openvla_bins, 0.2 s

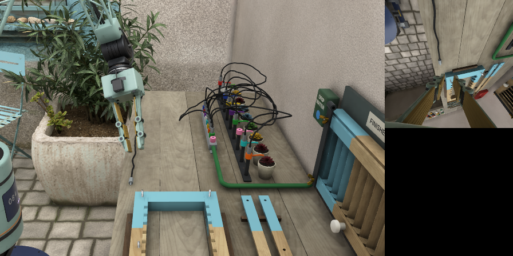R -191 51 1256, 21 95 -23, 96 -25 -16, 30. Base. Camera 756, 5 -89 -45

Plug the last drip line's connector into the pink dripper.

122 155 130 118 101 155 80 128 128 128
